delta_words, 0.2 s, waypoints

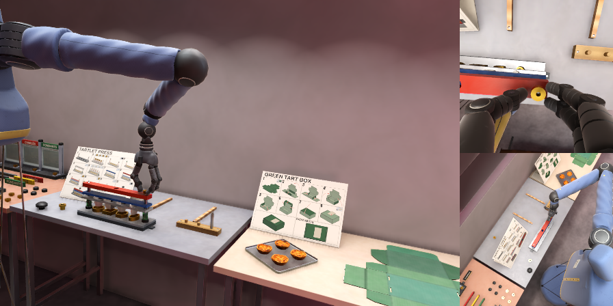R -348 438 1444, 0 100 0, 94 0 -35, 30, tips 0 -27 176, 15 26 178, -15 26 178. Base. Camera 1419, 1 17 99, 100 -7 0

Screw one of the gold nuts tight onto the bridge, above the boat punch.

R near 1 ccw 23 open 1t500500500i500500500m500499500 B500500500
